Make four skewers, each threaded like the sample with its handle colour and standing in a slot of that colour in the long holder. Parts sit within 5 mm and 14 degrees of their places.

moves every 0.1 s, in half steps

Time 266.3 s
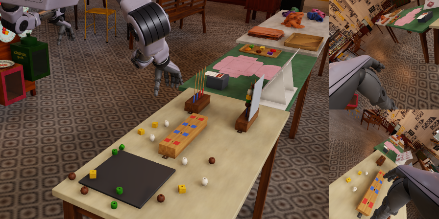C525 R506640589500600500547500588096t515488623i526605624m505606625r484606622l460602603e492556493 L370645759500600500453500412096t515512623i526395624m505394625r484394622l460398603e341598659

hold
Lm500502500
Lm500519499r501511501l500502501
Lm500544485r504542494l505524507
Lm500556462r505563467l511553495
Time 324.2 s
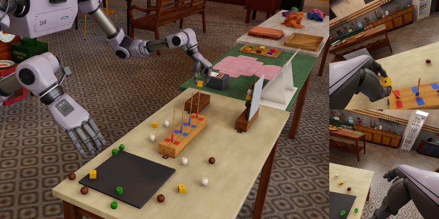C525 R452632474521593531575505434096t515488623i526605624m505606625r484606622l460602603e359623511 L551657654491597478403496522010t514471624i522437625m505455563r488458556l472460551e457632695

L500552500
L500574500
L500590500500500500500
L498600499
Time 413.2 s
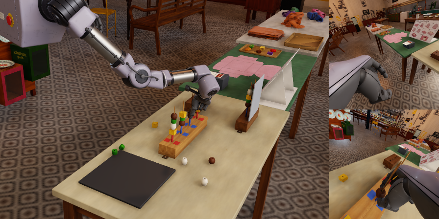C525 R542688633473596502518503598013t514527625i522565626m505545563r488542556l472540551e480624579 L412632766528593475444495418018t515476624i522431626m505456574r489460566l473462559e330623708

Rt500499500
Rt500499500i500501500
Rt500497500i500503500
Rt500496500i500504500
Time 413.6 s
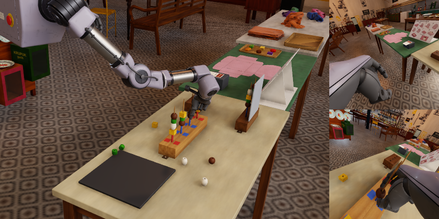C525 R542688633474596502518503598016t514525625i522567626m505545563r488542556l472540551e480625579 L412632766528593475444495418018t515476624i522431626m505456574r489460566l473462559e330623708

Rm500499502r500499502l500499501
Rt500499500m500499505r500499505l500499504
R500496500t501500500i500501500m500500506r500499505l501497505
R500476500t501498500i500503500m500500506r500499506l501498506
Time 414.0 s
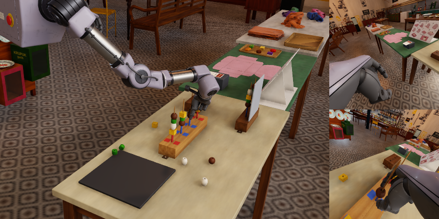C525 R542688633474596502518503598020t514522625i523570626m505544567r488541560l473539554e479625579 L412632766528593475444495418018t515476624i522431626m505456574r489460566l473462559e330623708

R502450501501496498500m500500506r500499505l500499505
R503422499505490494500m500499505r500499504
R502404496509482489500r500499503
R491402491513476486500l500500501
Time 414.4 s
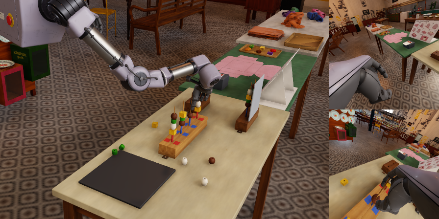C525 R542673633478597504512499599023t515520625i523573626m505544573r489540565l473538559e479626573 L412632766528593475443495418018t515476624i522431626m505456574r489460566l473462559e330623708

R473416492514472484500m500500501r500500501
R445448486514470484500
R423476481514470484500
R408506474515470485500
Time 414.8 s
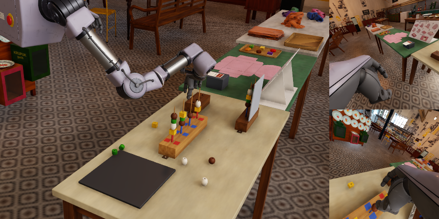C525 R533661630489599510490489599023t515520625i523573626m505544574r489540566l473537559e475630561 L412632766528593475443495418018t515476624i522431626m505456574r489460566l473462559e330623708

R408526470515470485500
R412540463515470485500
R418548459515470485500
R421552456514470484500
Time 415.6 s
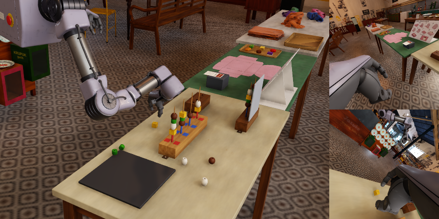C525 R499679615506595529446478581023t515520625i523573626m505544574r489540566l473537559e454633527 L412632766528593475443494418018t515476624i522431626m505456574r489460566l473462559e330623708

R422554454514470484500
R426554456514470484500
R428554455514470482500
R425554453514470482500
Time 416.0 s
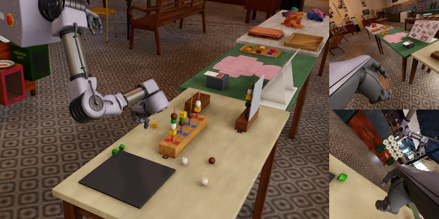C525 R485689607510592539429479568023t515520625i523573626m505544574r489540566l473537559e444630517 L412632766528593475443494418018t515476624i522431626m505456574r489460566l473462559e330623708

R426554456514470484500
R439544464512476488500
R453534472509480489500
R468524479506486492500
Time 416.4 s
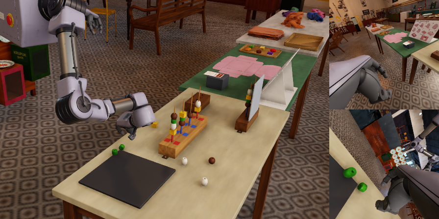C525 R470700598511586550415482549023t515520625i523573626m505544574r489540566l473537559e435629512 L412632766528593475444495418018t515476624i522431626m505456574r489460566l473462559e330623708

R478516486502490495500
R490508493501496498500
hold
hold
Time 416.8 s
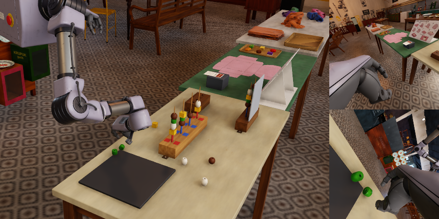C525 R467702596511585552412484545023t515520625i523573626m505544574r489540566l473537559e433629511 L412632766528593475444495418018t515476624i522431626m505456574r489460566l473462559e330623708

hold
R498522490
R496544480t500502500i500498500
R494546480t500506500i500495500
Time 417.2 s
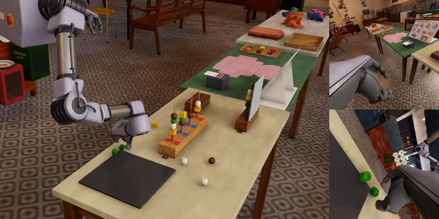C525 R466708594511585552412484545022t515521625i523572626m505544574r489540566l473537559e432630513 L412632766528593475444495418018t515476624i522431626m505456574r489460566l473462559e330623708

R495532487t500509500i499491500
R497516492t500510500i499490500
Rt500504499i500495499m500500499r500500499
Rt499500500i500499500m500499500r500501500
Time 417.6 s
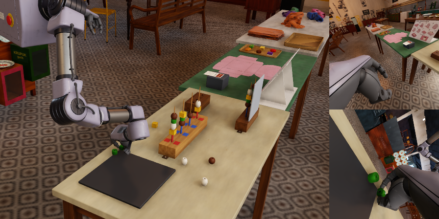C525 R466711592511585552412484545009t515529624i522563625m505544574r489540566l473537559e431631514 L412632766528593475444495418018t515476624i522431626m505456574r489460566l473462559e330623708

Rt500501499i500497499
Rt500506498i499492498m500500498r500500499l500500499
Rt501509498i499490497m500500497r500500497l500500497
R502496501i499492498m500500497
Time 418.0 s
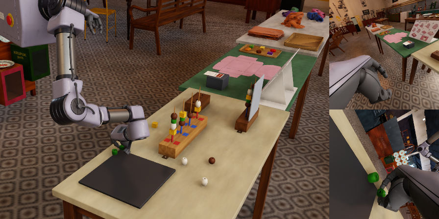C525 R466711592511585552412484545007t514530624i522561625m505543572r489541564l473538558e431631514 L412632766528593475444495418018t515476624i522431626m505456574r489460566l473462559e330623708

R504476502499500502500m500500497r500500497
R507452503499504506500m500500497r500500497l500500498
R522440505498514514500m500500497l500500498
R534438511495522522500m500500497r500500497l500500498
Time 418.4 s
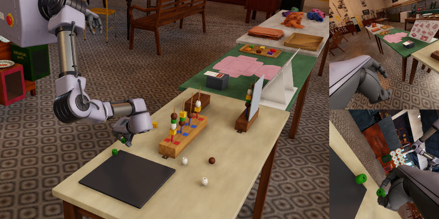C525 R469701593508586550417478551007t514530624i522561625m505543568r489541561l473538555e435627509 L412632766528593475443494418018t515476624i522431626m505456574r489460566l473462559e330623708

R541442516494524528500m500500497r500501497l500500498
R541446516493526530500
R542452514493526530500m500500497r500501497l500501498
R542454514494526528500
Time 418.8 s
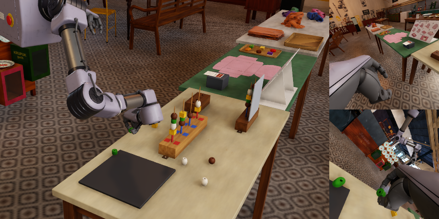C525 R477690596498590544434466567007t514530624i522561625m505543565r488542557l473538553e446621506 L412632766528593475444495418018t515476624i522431626m505456574r489460566l473462559e330623708

R544456515496526529500
R542456514496526529500m500501499r500501499l500501499
R544456515494526528500
R544456515494526528500
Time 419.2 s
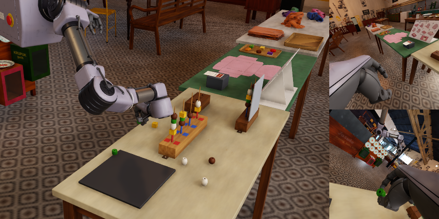C525 R486680599488590542456457579007t514530624i522561625m505544563r488543556l472539552e455615506 L412632766528593475444495418018t515476624i522431626m505456574r489460566l473462559e330623708

R541458516494526528500
R541458516494526528500m500501499l500501499
R543458517493526530500
R545458518493526530500
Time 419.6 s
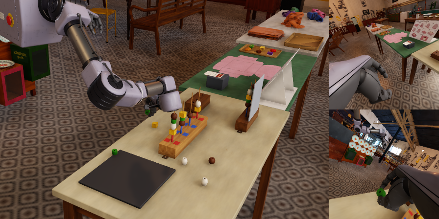C525 R494671602476588541482455587008t514530624i522561625m505545562r488543556l472540551e462611506 L412632766528593475444495418018t515476624i522431626m505456574r489460566l473462559e330623708

R543462517494526528500
R543464517494526528500
R547464517494526528500
R547466517494526528500
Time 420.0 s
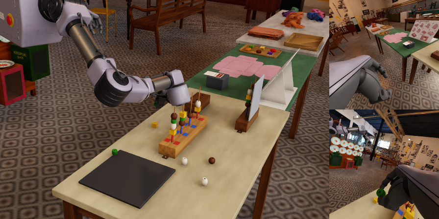C525 R503663606466584542508458590008t514530624i522561625m505545562r488543556l472540551e467609508 L412632766528593475444495418018t515476624i522431626m505456574r489460566l473462559e330623708

R549470518494526528500
R549472518494526528500
R551476518494526528500
R550480520492526527500
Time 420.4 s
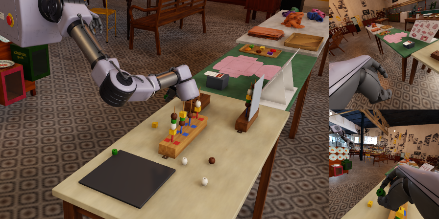C525 R514657610457578546533466588008t514530624i522561625m505545562r488543556l472540551e470611512 L412632766528593475444495418018t515476624i522431626m505456574r489460566l473462559e330623708

R551484523491526529500
R549488527494526528500
R551492527494526528500
R553494528492528527500
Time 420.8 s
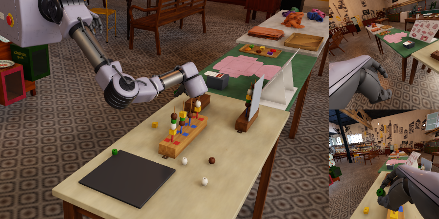C525 R523655615451571550552478583008t514530624i522561625m505545562r488543556l472540551e472617520 L412632766528593475444495418018t515476624i522431626m505456574r489460566l473462559e330623708

R554496526492526527500
R554500526494526528500
R557502525494526528500
R557504525492526527500
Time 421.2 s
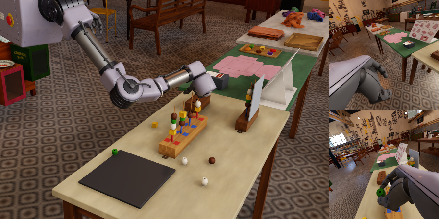C525 R536654621446562557571497570008t514530624i522561625m505545562r488543556l472540551e474622532 L412632766528593475444495418018t515476624i522431626m505456574r489460566l473462559e330623708

R559506524491528529500
R560508523492526527500
R551506518494522524500
R539504515494518517500
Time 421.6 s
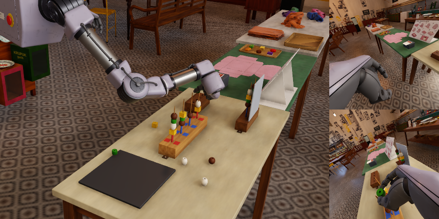C525 R547655626445554564581515557008t514530624i522561625m505545562r488543556l472540551e479623545 L412632766528593475444495418018t515476624i522431626m505456574r489460566l473462559e330623708

R528504510495514511500
R517502506497508507500
R508502501
hold
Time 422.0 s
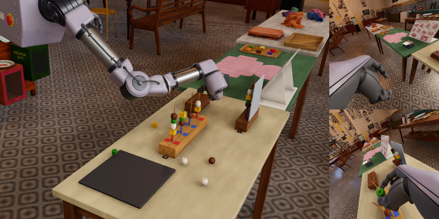C525 R550655627446552566583520552008t514530624i522561625m505545562r488543556l472540551e481623549 L412632766528593475444495418018t515476624i522431626m505456574r489460566l473462559e330623708

hold
hold
R474502515498500499500
R451502526496500500500
R452504524
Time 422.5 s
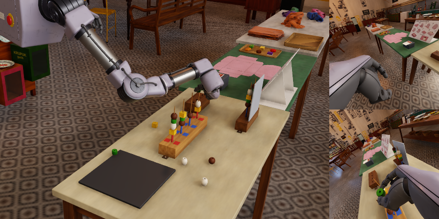C525 R546656629446554565583520552008t514530624i522561625m505545562r488543556l472540551e478626548 L412632766528593475444495418018t515476624i522431626m505456574r489460566l473462559e330623708

R471504516
R488512508
R497522503
R499532502
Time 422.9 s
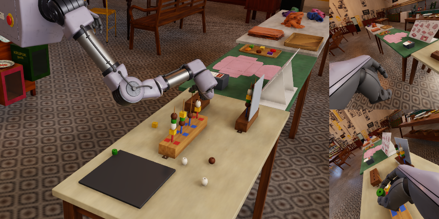C525 R542658632446554565583521552008t514530624i522561625m505545562r488543556l472540551e475628548 L412632766528593475444495418018t515476624i522431626m505456574r489460566l473462559e330623708

R500540500
R500560500
R500574500
R497578501
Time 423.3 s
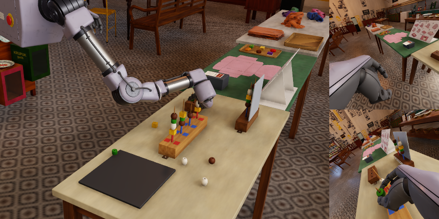C525 R542670632446554565583521552008t514530624i522561625m505545562r488543556l472540551e474630553 L412632766528593475444495418018t515476624i522431626m505456574r489460566l473462559e330623708

R498574499
R500556500t503507498
R500538500t502505499i499494498
R500520500t501502500i500498500
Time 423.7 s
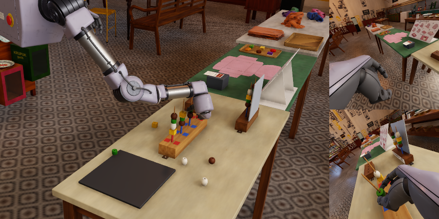C525 R541682632446554565583521552008t515530624i522561625m505545562r488543556l472540551e474630558 L412632766528593475444495418018t515476624i522431626m505456574r489460566l473462559e330623708

R501510498t499500500i500501500
Rt499500500
Rt499499500i500501500
Rt500499500i500501500
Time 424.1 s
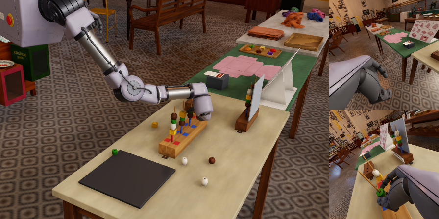C525 R542684632446554565583521552010t514529624i522563626m505545562r488543556l472540551e474630559 L412632766528593475444495418018t515476624i522431626m505456574r489460566l473462559e330623708

Rt500497500i500503500
Rt500497500
Ri500503500m500499503r500499502l500499502
R500496500t501500500i500501500m500499506r500499505l501498505
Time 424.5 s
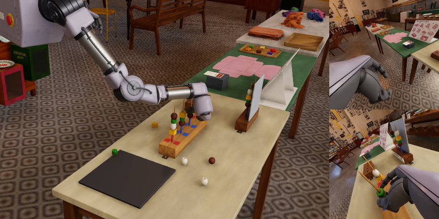C525 R541684632446554565583521552014t514526624i522566626m505545563r488542556l472540551e474630559 L412632766528593475444495418018t515476624i522431626m505456574r489460566l473462559e330623708

R500476500498500499500t501497500i500504500r500499506l501497506
R500450500497498497500t501494500i501507500m500500506r500499505l500499505
R498422504495494491500m500500506r500499505l500500504
R492402507491488485500r500499504
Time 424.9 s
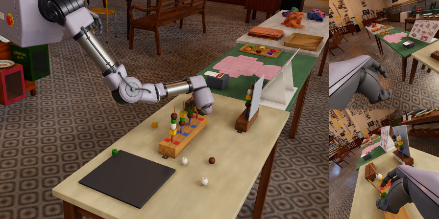C525 R541677632446556563583520552020t515522624i523571626m505544570r489541562l473538557e473631554 L412632766528593475444495418018t515476624i522431626m505456574r489460566l473462559e330623708

R479398508488484482500i500501500m500499503
R465412504486480478500
R441442495486478476500m500500501
R421476491486478476500
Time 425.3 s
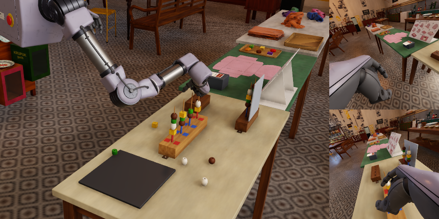C525 R534657632450571549578512562023t515520624i523573626m505543574r489540566l473538559e471631548 L412632766528593475443495418018t515476624i522431626m505456574r489460566l473462559e330623708

R417522500486480476500
R425552515486480476500
R439574528486480476500
R450588533486480478500
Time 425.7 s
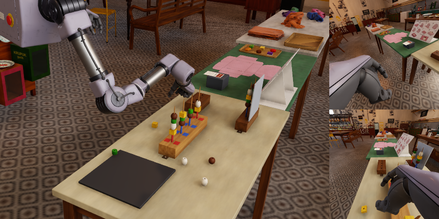C525 R519666633458584534570506571023t515520624i523573626m505544574r489540566l473538559e459639550 L412632766528593475444495418018t515476624i522431626m505456574r489460566l473462559e330623708

R456594535487482479500
R459596537487482479500
R461596537486482478500
R464592536486482478500
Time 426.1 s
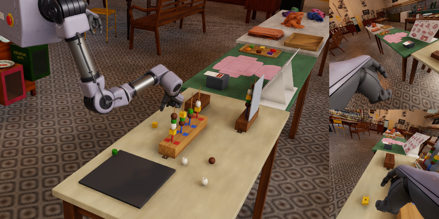C525 R511686640467592521560503580023t515520624i523573626m505544574r489540566l473538559e446645565 L412632766528593475444495418018t515476624i522431626m505456574r489460566l473462559e330623708

R468580532489484480500
R474562523491488485500
R483542514494494489500
R489528510494496493500
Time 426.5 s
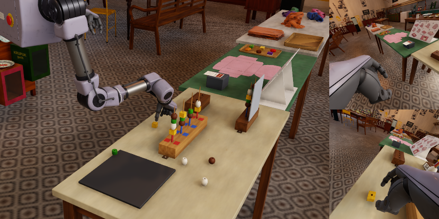C525 R506700645477596512553502585023t515520624i523573626m505544574r489540566l473538559e438647574 L412632766528593475444495418018t515476624i522431626m505456574r489460566l473462559e330623708

R494514504497498497500
hold
hold
hold
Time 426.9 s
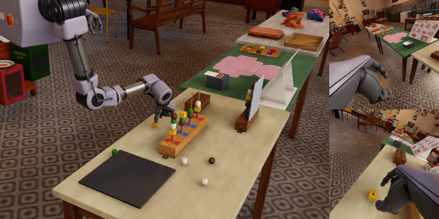C525 R505702646478597511552502585023t515520624i523573626m505544574r489540566l473538559e437647575 L412632766528593475444495418018t515476624i522431626m505456574r489460566l473462559e330623708

R491524505
R481546509t500502500i500498500
R479548508t500505500i500494500
R485534504t500508500i499491500
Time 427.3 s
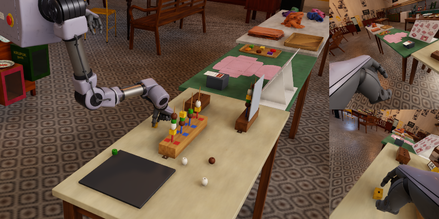C525 R502709647478597511552503585020t515522624i523571626m505544574r489540566l473538559e435647577 L412632766528593475444495418018t515476624i522431626m505456574r489460566l473462559e330623708

R495518502t500510500i500495500
Rt500504500i500494500
Rt500504500i500495500
Rt500501499i500497499
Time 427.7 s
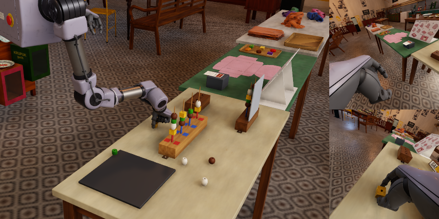C525 R501711647478597511553502585010t515528625i522564626m505544574r489540566l473538559e435647577 L412632766528593475444495418018t515476624i522431626m505456574r489460566l473462559e330623708

Rt501506498i500494498m500500498r500500499l500500499
Rt501509497i499493497m500500497r500500497l500500497
R500496500t501508498m500500497
R500474500i500492498m500500497r500500497
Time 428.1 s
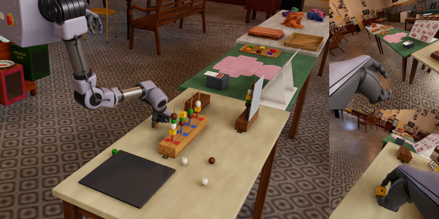C525 R501711647478597511553502585009t515530624i522564625m505544572r489540563l473538557e435647577 L412632766528593475444495418018t515476624i522431626m505456574r489460566l473462559e330623708

R504450500m500500497r500500497l500500498
R519424497500502500500t501508499m500500497l500500498
R532406492m500500497r500500497l500500498
R543396491500504500500m500500497r500501497l500501498
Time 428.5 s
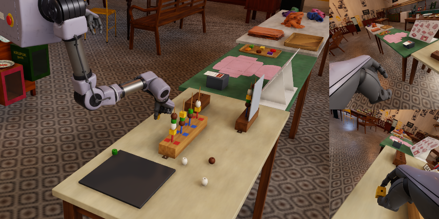C525 R504696647479597511553502584009t514529624i522563626m505544568r489540560l473538554e436647576 L412632766528593475444495418018t515476624i522431626m505456574r489460566l473462559e330623708

R546400490499506502500
R549404489499506502500t502508498m500500497r500501498l500501498
R554404487500506500500
R558408484500506500500m500500497r500501498l500501498
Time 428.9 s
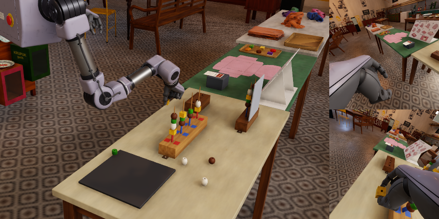C525 R515676644479597512557502582009t514530624i522563626m505544565r488542557l473539552e446645574 L412632766528593475444495418018t515476624i522431626m505456574r489460566l473462559e330623708

R559408480499508502500
R563416476499508502500
R570422470500508500500
R579436461500508500500
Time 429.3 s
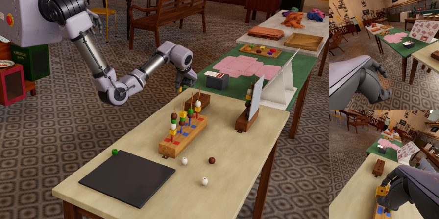C525 R528658639479597513562503579009t514530624i522563626m505544563r488542556l472540551e461639570 L412632766528593475444495418018t515476624i522431626m505456574r489460566l473462559e330623708

R581452457500510500500
R573476460498510499500
R559498467500508500500
R537512477500504500500
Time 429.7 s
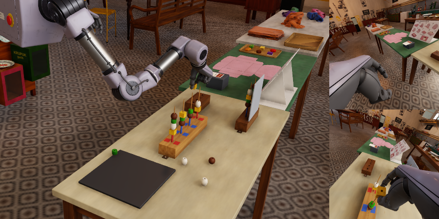C525 R542652632480597513566503575009t514530624i522563626m505544563r488542556l472540551e473632565 L412632766528593475444495418018t515476624i522431626m505456574r489460566l473462559e330623708

R522514486
R510510493500502500500
hold
hold
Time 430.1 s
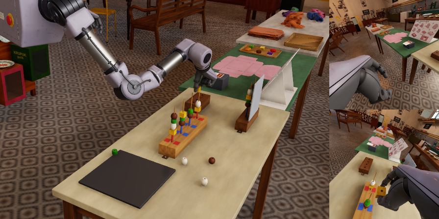C525 R546654629480597514567503574009t514530624i522563626m505544563r488542556l472540551e474631563 L412632766528593475444495418018t515476624i522431626m505456574r489460566l473462559e330623708

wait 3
R499500502
hold
R499500502
hold
hold
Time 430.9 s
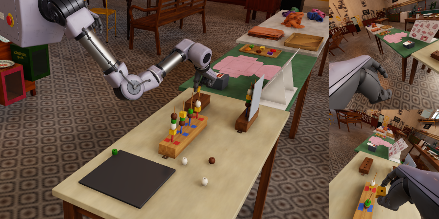C525 R546654629480597514567503574009t514530624i522563626m505544563r488542556l472540551e474631564 L412632766528593475444495418018t515476624i522431626m505456574r489460566l473462559e330623708

R488502508500502500500
R476504514499502502500
R476504514
R485504509499502502500
